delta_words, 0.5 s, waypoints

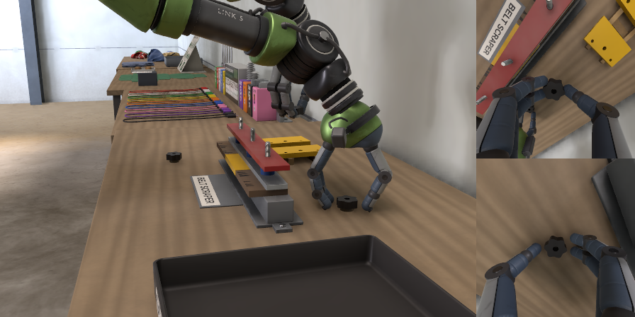R 168 263 752, 0 100 0, -94 0 34, 44, tips 0 -31 145, 12 30 147, -12 30 146. L 101 144 918, -1 100 0, 67 0 75, 23, tips 0 20 144, 12 -20 146, -12 -21 146. Base. Camera 280, 0 25 97, 100 1 0

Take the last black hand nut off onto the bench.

R down 1 tipaway 0 open 1t500500500i500500499m500500500 L right 24 down 89 away 15 cw 14 tipright 1 close 14t500480492i500520492m500518493 B500500500
